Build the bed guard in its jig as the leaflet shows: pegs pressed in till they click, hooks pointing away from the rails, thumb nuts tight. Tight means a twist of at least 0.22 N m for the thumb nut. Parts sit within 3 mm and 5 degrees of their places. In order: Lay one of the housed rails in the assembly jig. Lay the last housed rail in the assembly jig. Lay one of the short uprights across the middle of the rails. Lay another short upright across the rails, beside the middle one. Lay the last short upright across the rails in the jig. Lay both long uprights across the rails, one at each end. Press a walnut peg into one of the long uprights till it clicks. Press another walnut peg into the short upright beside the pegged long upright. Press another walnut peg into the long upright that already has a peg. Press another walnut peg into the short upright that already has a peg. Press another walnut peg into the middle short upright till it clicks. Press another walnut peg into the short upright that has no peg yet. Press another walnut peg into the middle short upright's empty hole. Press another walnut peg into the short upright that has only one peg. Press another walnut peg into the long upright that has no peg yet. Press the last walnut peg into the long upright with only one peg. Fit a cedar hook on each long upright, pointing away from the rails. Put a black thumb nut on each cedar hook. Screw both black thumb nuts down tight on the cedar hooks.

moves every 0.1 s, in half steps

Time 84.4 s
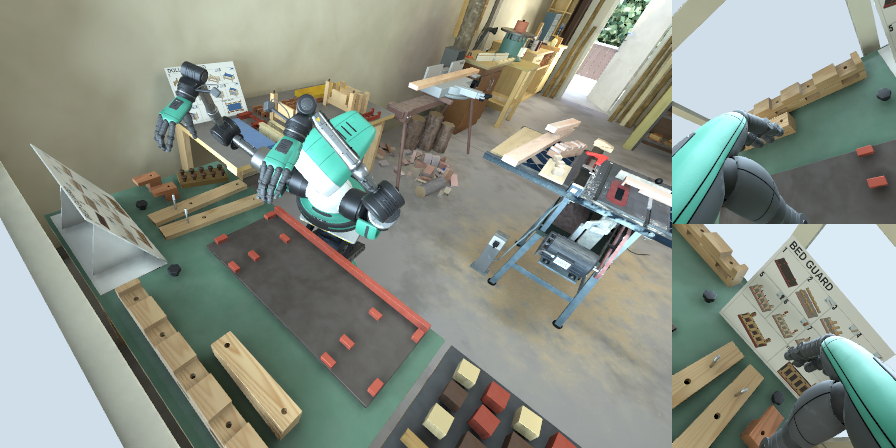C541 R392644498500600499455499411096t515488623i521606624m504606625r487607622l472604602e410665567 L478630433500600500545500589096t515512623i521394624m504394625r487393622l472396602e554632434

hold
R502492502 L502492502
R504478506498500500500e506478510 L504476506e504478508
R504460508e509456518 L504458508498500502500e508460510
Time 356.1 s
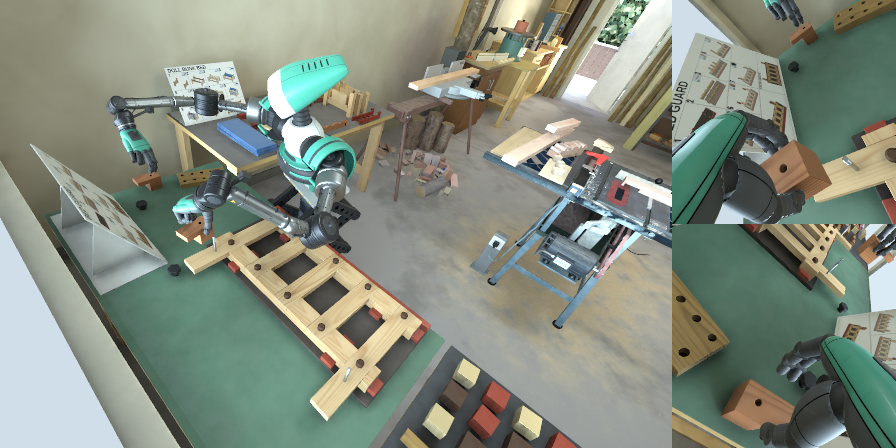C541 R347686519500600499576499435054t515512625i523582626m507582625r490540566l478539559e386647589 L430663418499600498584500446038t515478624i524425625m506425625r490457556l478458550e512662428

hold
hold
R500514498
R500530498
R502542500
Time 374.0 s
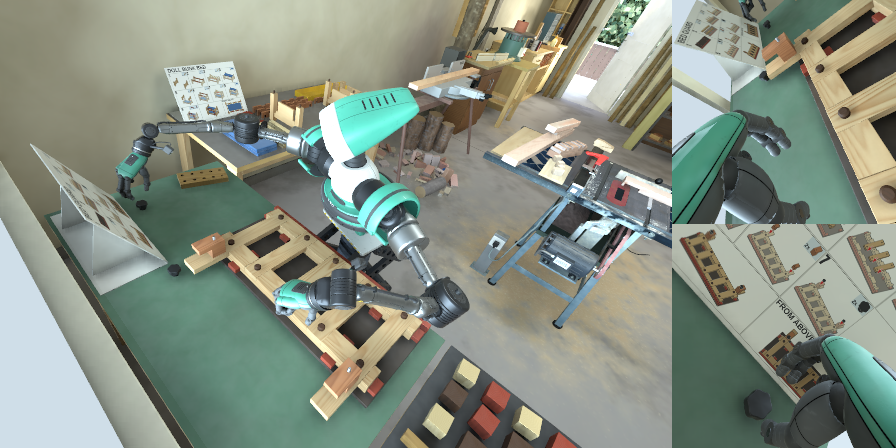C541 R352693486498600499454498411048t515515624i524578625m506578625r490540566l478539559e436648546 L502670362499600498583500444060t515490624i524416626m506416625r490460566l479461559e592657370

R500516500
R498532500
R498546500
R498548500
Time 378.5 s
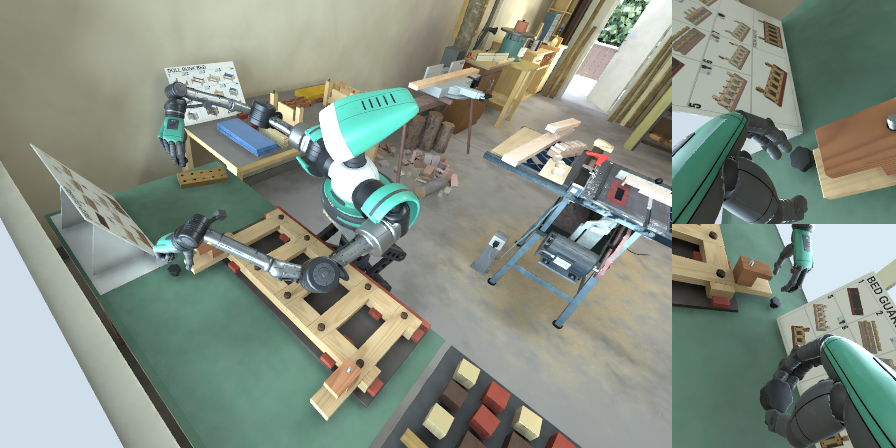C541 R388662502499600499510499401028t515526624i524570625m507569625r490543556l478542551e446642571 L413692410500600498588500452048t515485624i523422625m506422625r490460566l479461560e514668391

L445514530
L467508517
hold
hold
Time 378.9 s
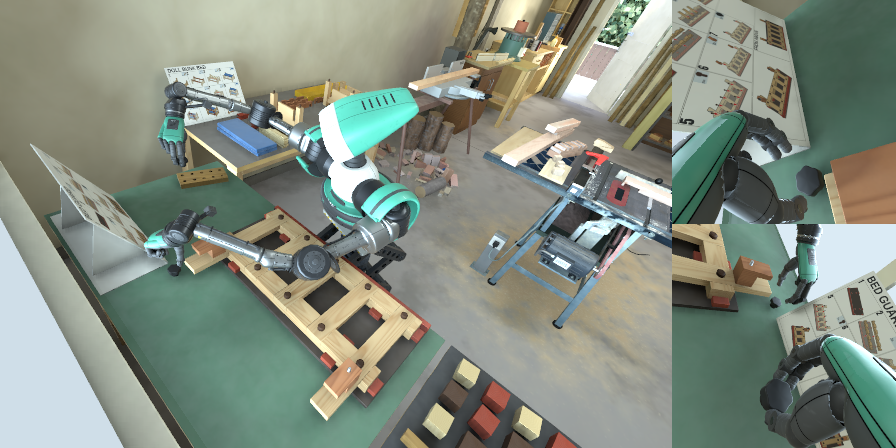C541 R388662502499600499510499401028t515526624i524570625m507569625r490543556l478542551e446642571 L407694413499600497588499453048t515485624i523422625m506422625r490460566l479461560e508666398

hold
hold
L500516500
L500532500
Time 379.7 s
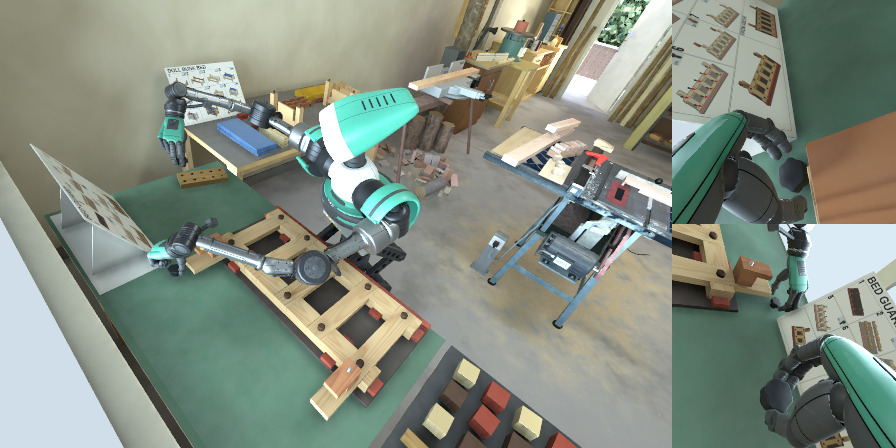C541 R388662502499600499510499401028t515526624i524570625m507569625r490543556l478542551e446642571 L407704413499600498588500453048t515485624i523422625m506422625r490460566l479461560e509671399

L500514500
hold
hold
Rt505532487i497481494 L500500500500500500500t500497500i500502500m500502500
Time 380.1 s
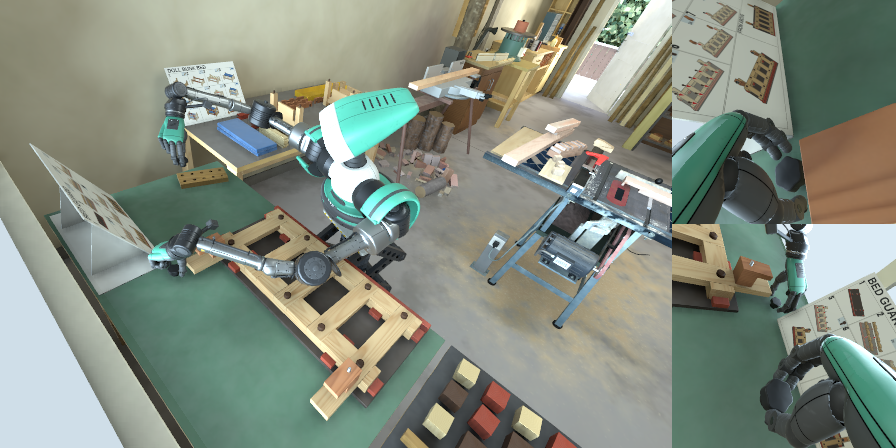C541 R388662502499600499510499401028t515526624i524570625m507569625r490543556l478542551e446642571 L407706413498600498588500453048t515485624i523422625m506422625r490460566l479461560e510672399

Lt500492500i500508500m500508500
Lt500488500i500512500m500512500
Lt500489500i500511500m500512500
Lt500498500i500501500m500501500
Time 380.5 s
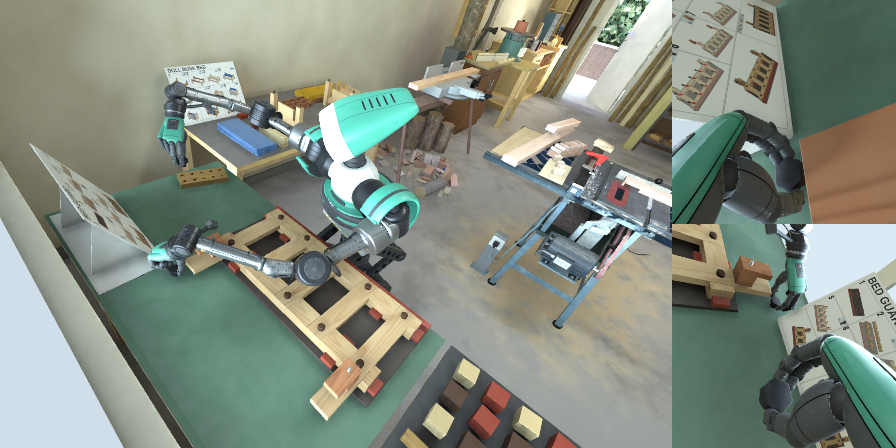C541 R388662502499600499510499401028t517526624i524570625m507568625r490543556l478542551e446642571 L407706413498600498588500453032t515478625i524430626m506431626r490460566l479461560e510672399

Rt502533487m499485494 Lt501483495i499506498m500505497r500500498l500500498
Lt503467488i498513496m499512494r500500497
Lt504462484i498518494m499517492r500500497l501500497
Lt504465486i498519494r500500497l501499497
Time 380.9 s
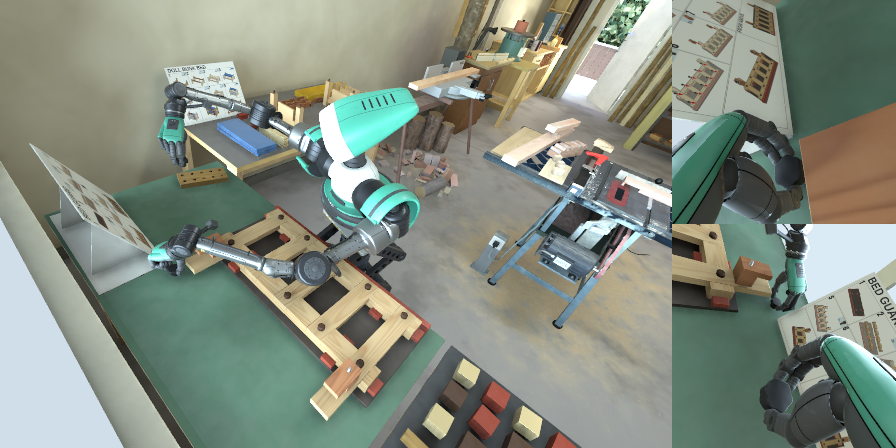C541 R388662502499600499510499401028t517526624i524570625m506568625r490543556l478542551e446642571 L407706413499600498588500453029t515474624i524430625m506431625r490460563l479461557e510672399

Lt504464485i498522493m500520492r500500497
Lr500500497l500500498
Lt504463484i497522493r500500497l500500498
hold
Li496521493r500499497l500499498
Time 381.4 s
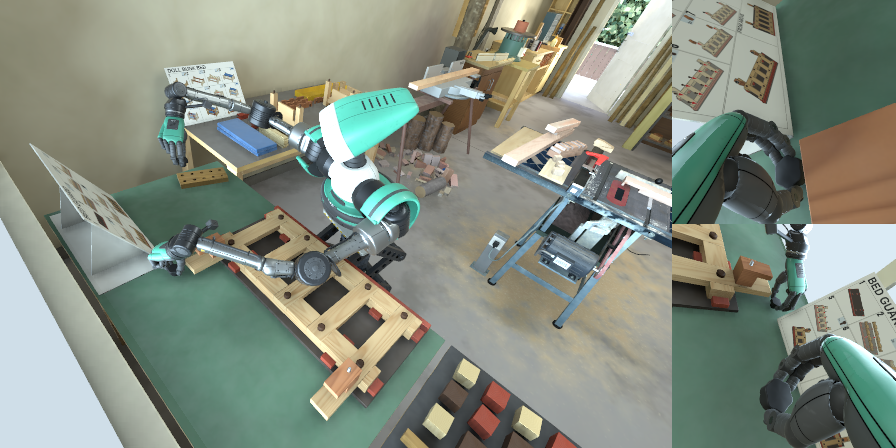C541 R388662502499600499510499401028t517526624i524570625m506568625r490543556l478542551e446642571 L407706413499600498588500453029t515474624i525431625m507431625r490460560l479460554e510672399

hold
Lt504464485i497520494m498519493r500499498l500499498
R504500494500494500500 L502490498
R506502488500488500500 L504480496500496500500m499518493r500499499
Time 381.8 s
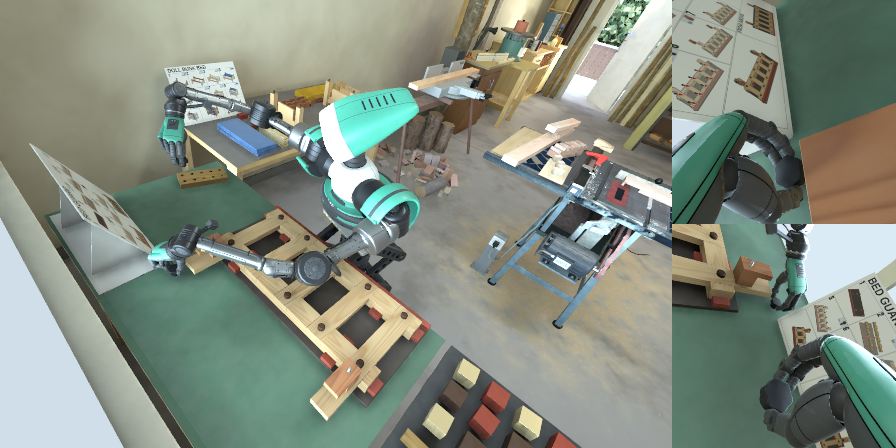C541 R388662501499600498512499401028t516526624i524570625m506568625r490543556l478542551e446642570 L407705413499600498588500453029t515474624i524430625m505432625r490459557l478459552e510671399

R513506481500478500500 L512464491500490500500t504465486l500499499e513488477
R519510475500470500500t501533487i498480494 L523454481500482500500t504466486m500517493r499499499e523488465
R523512469500466500500 L535450471500472500500t504466487i497519494r499499499
R523512467500464500500 L543454466502464500500t504467487
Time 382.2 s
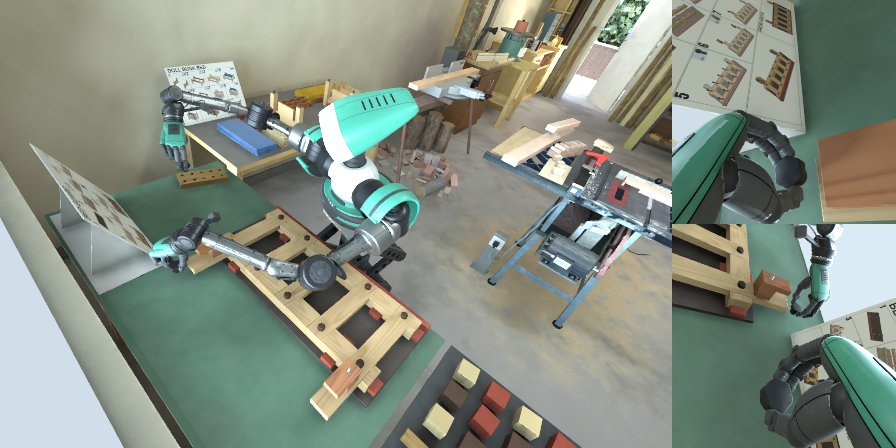C541 R391664497499600498530499405028t515526624i524570625m506568625r490543556l478542551e444642566 L411697410498600497593500464029t515475624i524430625m506432625r490458556l478458551e514670393

R523514465500462500500 L550466464502460500500
R523514465500462500500 L550472462500460500500
R523514467500462500500 L550478462500460498500
R523512467500464500500 L550482462500460498500
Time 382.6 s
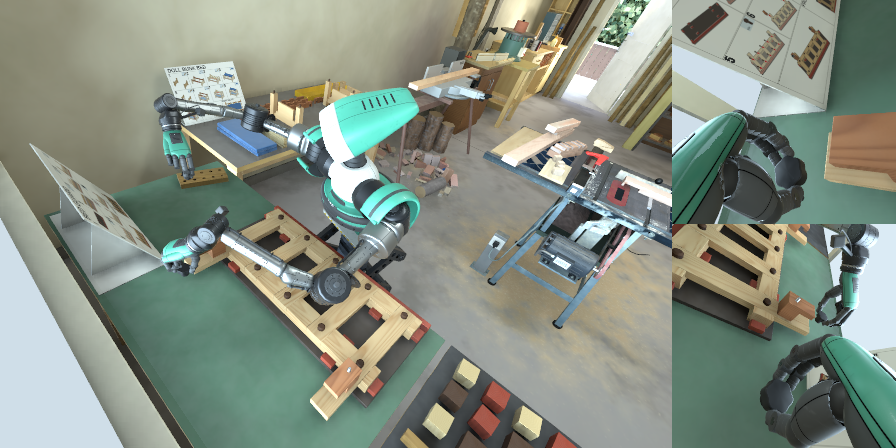C541 R396668490500600498555499416028t515526624i525570625m506568625r490543556l478542551e440643559 L421691402498600497600501492029t516475624i523430625m506432625r490457556l478458551e523671384

R523512467500464500500t504532488i497481494 L550484462500460498500
R523514467500462500500e486496459 L550484462500460500500
R521514467500464500500e488494459 L548482462500460500500
R521510471500466500500 L550482462500460498500
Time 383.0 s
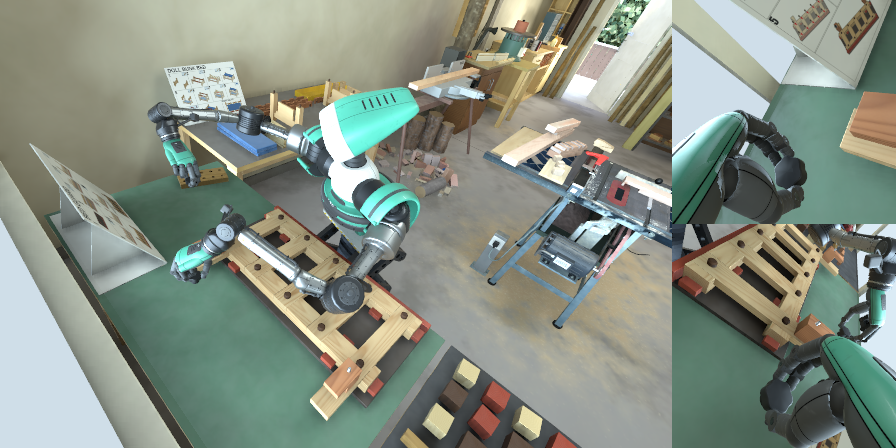C541 R400670483500600498575499433028t515526624i525570625m506568625r490543556l478542551e438642552 L431687394499600497598502521029t516475624i523430625m506432625r490457556l478458551e531671379

R517510479500474500500 L550482462500460498500
R511506486500484500500 L550484462500460498500
R504502492500492500500 L548484460500460498500
L548482462500460498500t502466487
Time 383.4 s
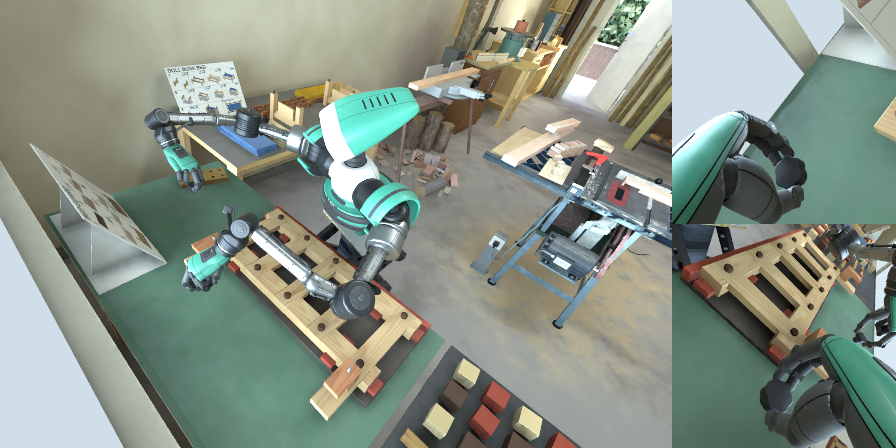C541 R403672479500600498583499444028t515526624i525570625m506568625r490543556l478542551e436643547 L440684387499600497590502545029t516475624i523430625m506432625r490457556l478458551e538671375

L550482462500460500500
L550482462500460500500
L550484462500460498500
L548484462500462498500
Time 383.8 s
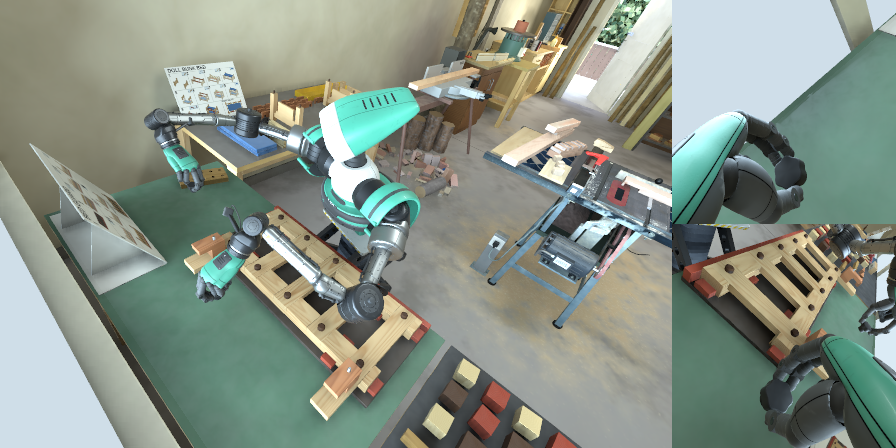C541 R403672479500600498583499444028t515526624i525570625m506568625r490543556l478542551e436643547 L450681379499600497573502568029t515475624i523430625m505432625r490457556l478458551e542670373

L550482460500460498500e519486487
L550482462500460498500
L550482462500460498500e518482489
L548482462500460498500e523470487
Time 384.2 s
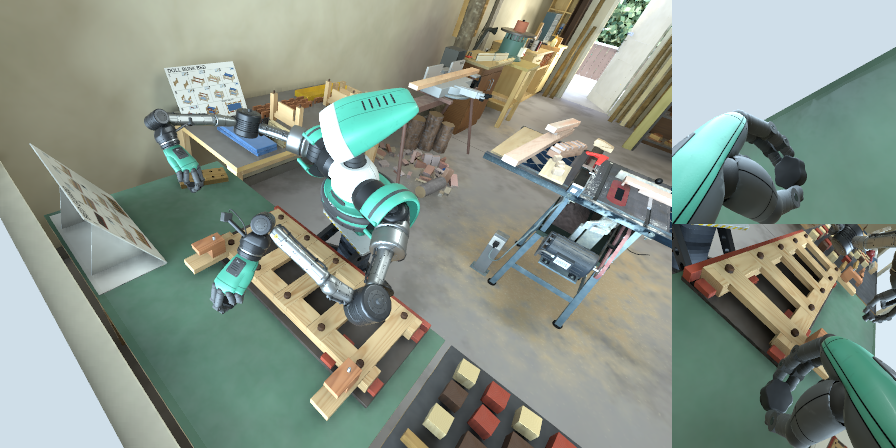C541 R403672479500600498583499444028t515526624i525570625m506568625r490543556l478542551e436643547 L462677371500600498548502588029t515475624i523430625m505432625r490457556l478458551e547667370

L550482462500460498500e531460483
L550482462500460500500e529458485
L548482464500462500500e531450485
L543484466500466498500e533442487
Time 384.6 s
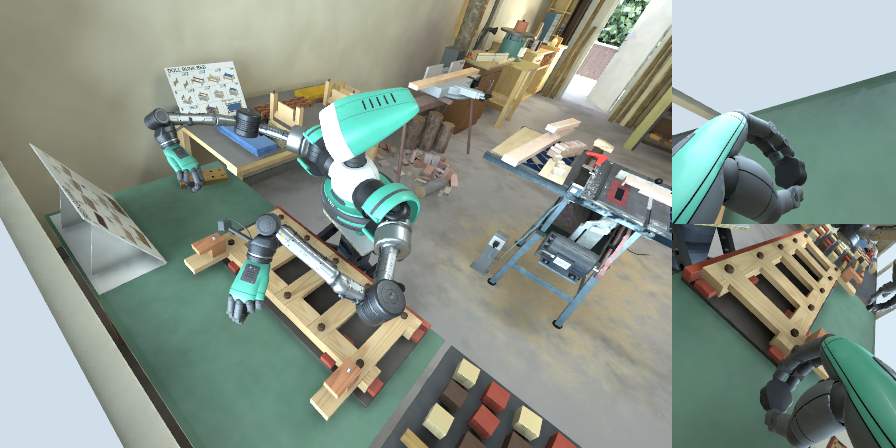C541 R403672479500600498583499444028t515526624i525570625m506568625r490543556l478542551e436643547 L472674363501600498522502598029t515475624i523430625m505432625r490457556l478458551e553659367

L533488473500472498500e526450491
L523490483500482500500e516464497
L512498491500490500500e508484498
L504498496
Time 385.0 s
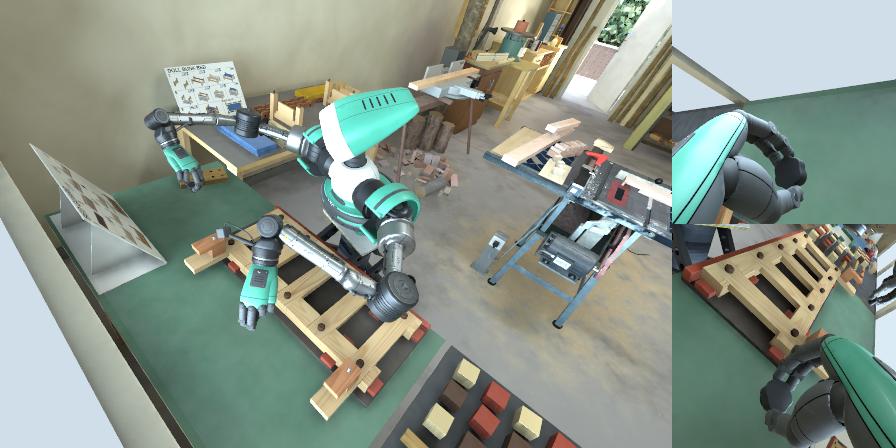C541 R403672479500600498583499444028t515526624i525570625m506568625r490543556l478542551e436643547 L477672359501600498508502600029t515475624i523430625m505432625r490457556l478458551e557651366

hold
hold
hold
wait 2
L500498502t502467487m500516494
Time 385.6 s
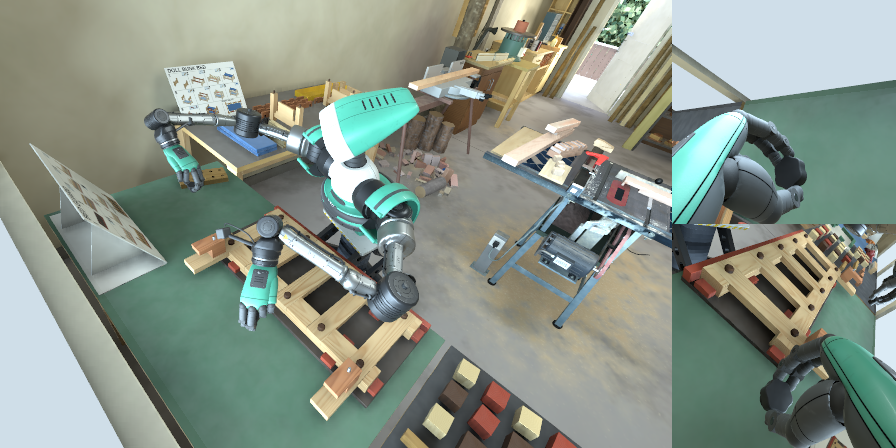C541 R403672479500600498583499444028t515526624i525570625m506568625r490543556l478542551e436643547 L477672359501600498507502600029t515475624i523430625m505432625r490457556l478458551e557651366

Rt505532488m500485494
hold
L502498500
hold
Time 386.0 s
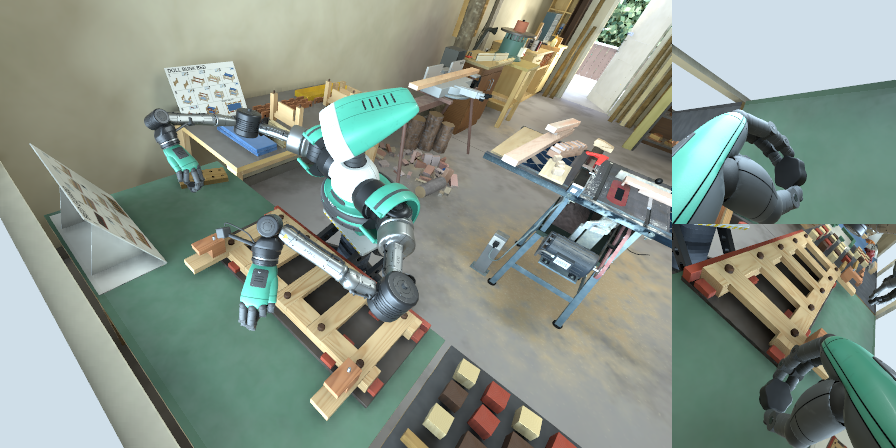C541 R403672479500600498583499444028t516526624i525570625m507568625r490543556l478542551e436643547 L477672359501600498507502600029t515475624i523430625m506431625r490457556l478458551e557651366

B499503505
B495509518
B490516535
B485523551
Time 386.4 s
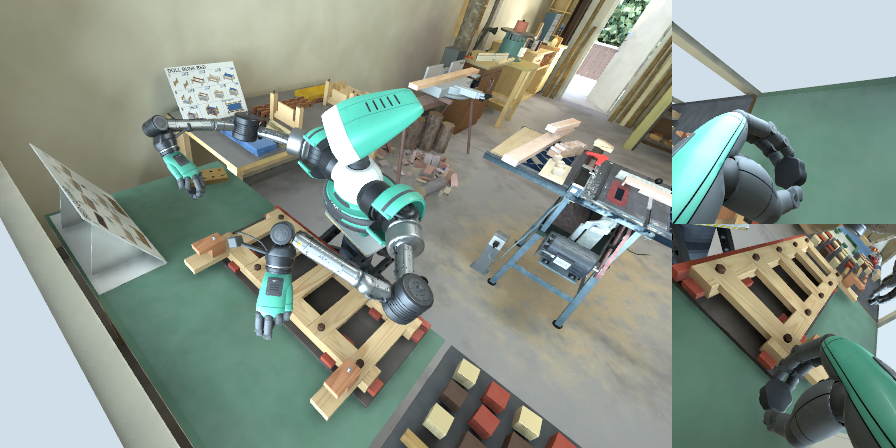C541 R408672467501600498587499450028t517526624i525570625m507568625r490543556l478542551e437643539 L490672352502600498500502600029t515475624i523430625m506431625r490457556l478458551e567651365

B482528561
B481529564
B483527560
B486522549
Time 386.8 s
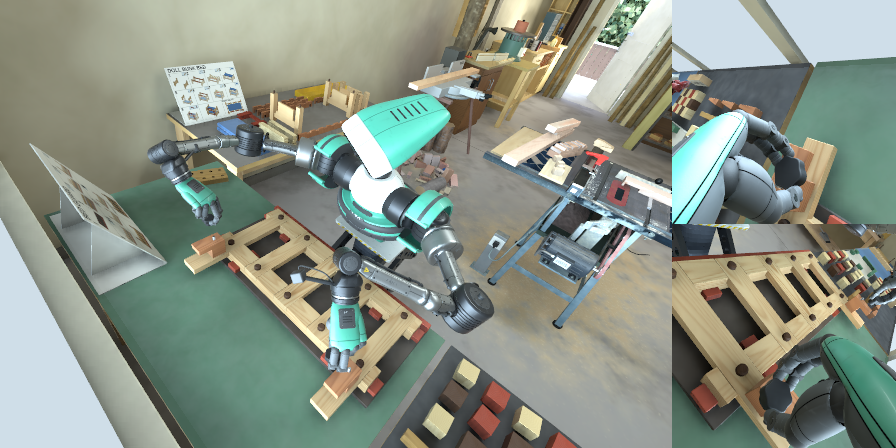C541 R429672437500600499594499466028t517526624i525570625m507568625r490543556l478542551e444643513 L530672338501600499483501599029t515475624i523430625m506431625r490457556l478458551e602651364

B491514532
hold
hold
hold
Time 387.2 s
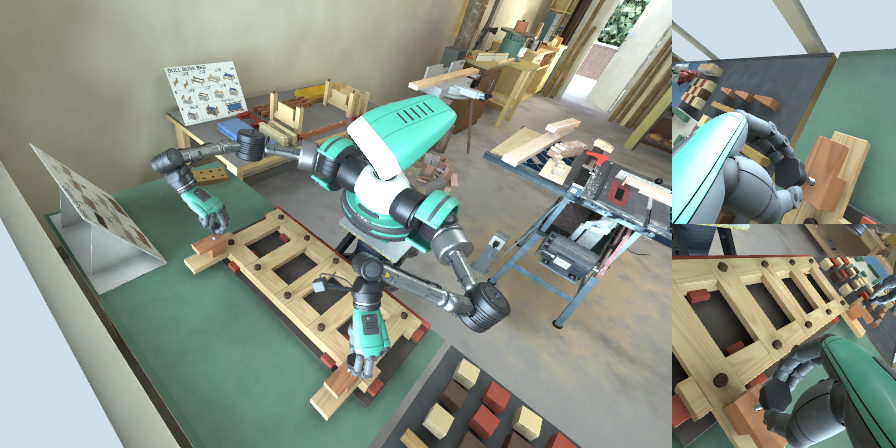C541 R433672431500600498595499469028t517526624i525570625m507568625r490543556l478542551e447643505 L538672336502600499479502598029t514475624i523430625m506431625r490457556l478458551e613651365

hold
hold
hold
hold
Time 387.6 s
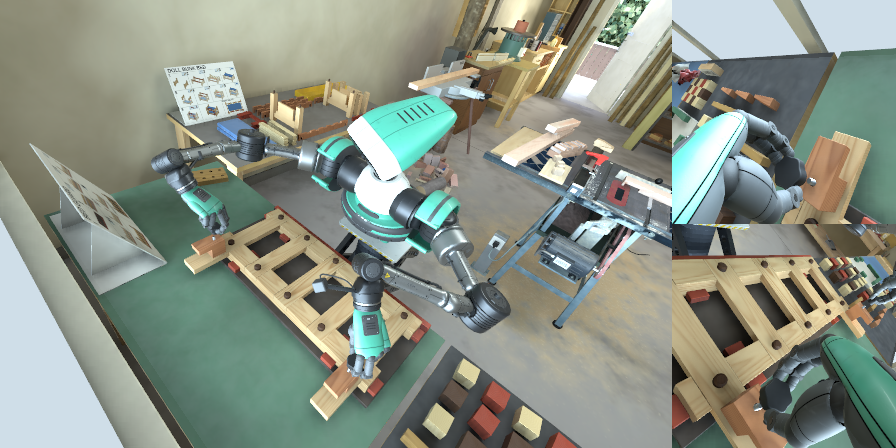C541 R434672431500600498595499469028t517526624i525570625m507568625r490543556l478542551e447643505 L538672336502600499479502598029t514475624i523430625m506431625r490457556l478458551e613651365

hold
R500502498 L502502500
R502504494t502532488 L506506498e508494500
R502508494 L508508498e510490502
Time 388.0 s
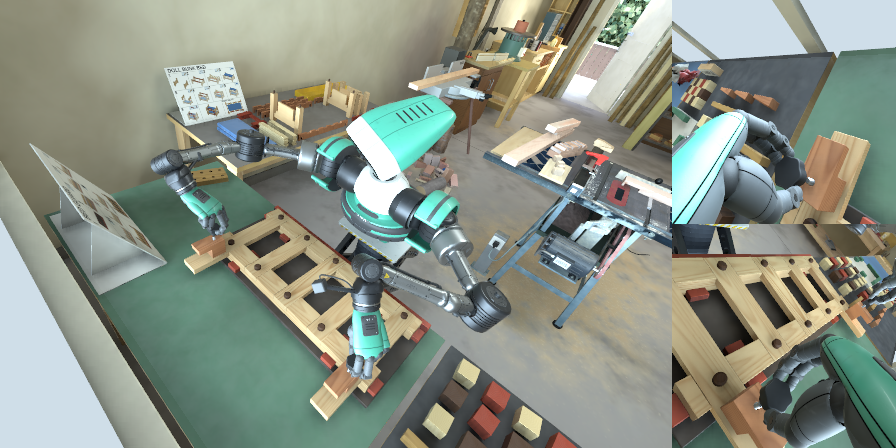C541 R433672431500600498595499469028t516526624i525570625m507568625r490543556l478542551e447643505 L538673336502600499479502598029t514475624i523430625m506431625r490457556l478458551e613651365

R502508496500498500500 L506508498500498500500e508490502
R502504498
hold
hold
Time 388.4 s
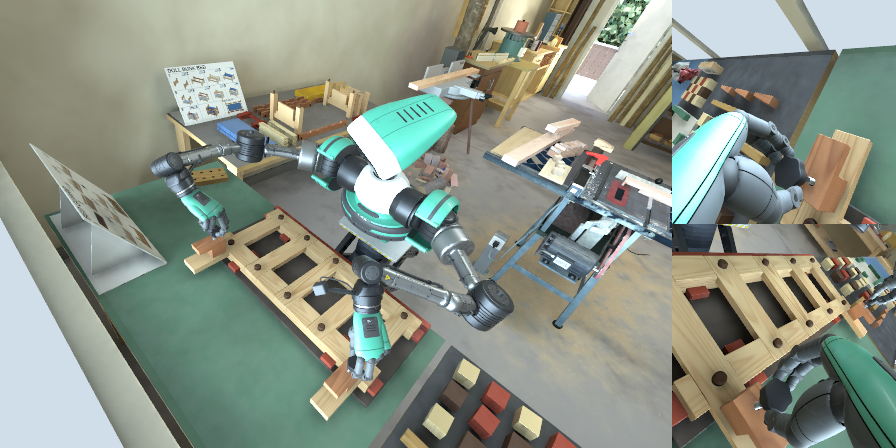C541 R434674430500600498595499470028t516526624i525570625m507568625r490543556l478542551e447643505 L539674336502600499478502598029t514475624i523430625m506431625r490457556l478458551e614649365

hold
R500498502
hold
R500498502
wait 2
R494504506 L494506504502500498500
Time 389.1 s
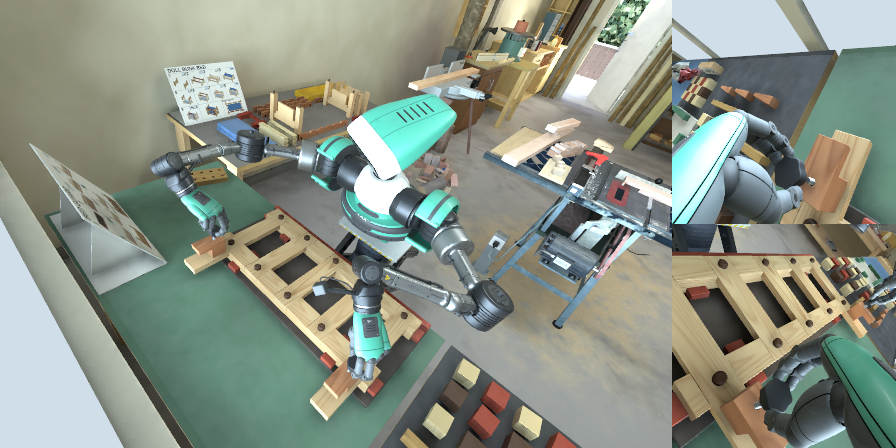C541 R434674430500600498595499470028t516526624i525570625m507568625r490543556l478542551e447643505 L539674336502600499479502598029t514475624i523430625m506431625r490457556l478458551e614649365

R490508508498500498500 L488510507e488494498
R492510506 L490512508e492492498
R498506502 L496506502e500490500
R502504500 L502506500e504492502
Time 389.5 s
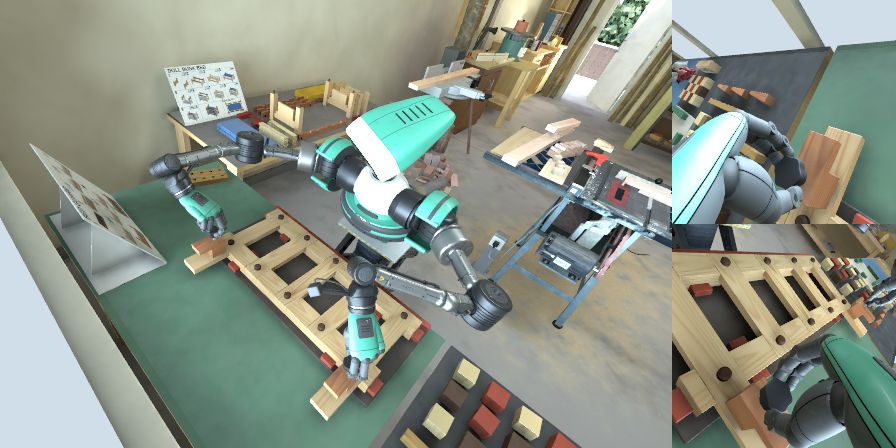C541 R432675431501600498595498470028t516526624i525570625m507568625r490543556l478542551e447645505 L537676337503600500479501598029t514475624i523430625m506431625r490457556l478458551e613648365

R504506498 L504506498e504498502
R502512500 L504512500
R500512500 L500512500
hold
